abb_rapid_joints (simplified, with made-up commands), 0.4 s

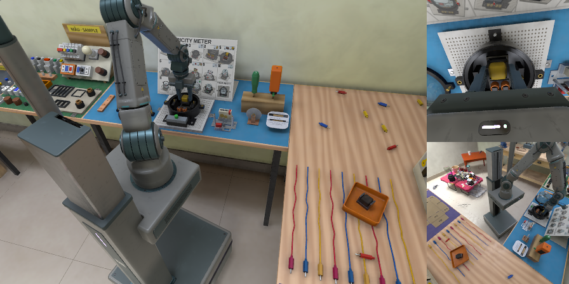R joints -38 28 -23 118 17 38 -11, 475 142 70, 0 0 -100, 26 -97 0, 41. Torso joints 456. Base. Camera -325 -519 824, 58 38 -72, 50 -87 -6
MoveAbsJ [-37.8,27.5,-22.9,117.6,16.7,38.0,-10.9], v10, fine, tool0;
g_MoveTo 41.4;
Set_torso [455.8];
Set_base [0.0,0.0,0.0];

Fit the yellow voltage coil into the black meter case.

MoveAbsJ [-36.7,29.5,-21.6,118.2,17.9,35.4,-12.0], v50, fine, tool0;
g_MoveTo 36.3;
